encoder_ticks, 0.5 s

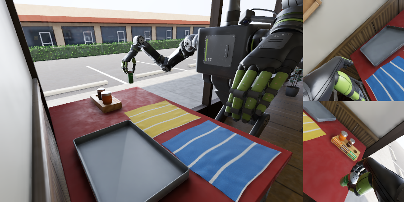R joints -3 56 40 113 70 -96 -8, 369 -479 942, -1 -1 -100, 98 17 -2, 29, tips 15 26 124, 21 70 125, 4 69 126, -12 64 122, -28 66 109. L joints 51 63 -19 111 64 -97 27, 473 364 1023, 0 0 -100, -100 0 0, 96, tips 15 12 123, 21 -106 124, 4 -106 125, -13 -107 122, -28 -104 102. Torso joints 359. Base. Camera 793 508 1158, -47 -79 -38, -85 52 -4
2012,2689,2498,3332,2846,958,1957,29,15,26,124,21,70,125,4,69,126,-12,64,122,-28,66,109,2633,2759,1831,3310,2778,947,2361,96,15,12,123,21,-106,124,4,-106,125,-13,-107,122,-28,-104,102,359,0,0,2048

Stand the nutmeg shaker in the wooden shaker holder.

2374,2746,2062,3121,2841,1074,1944,14,16,43,119,20,59,123,5,62,123,-12,64,122,-28,67,109,2631,2760,1832,3310,2778,948,2361,96,15,12,123,21,-106,124,4,-106,125,-13,-107,122,-28,-104,102,360,0,0,2048
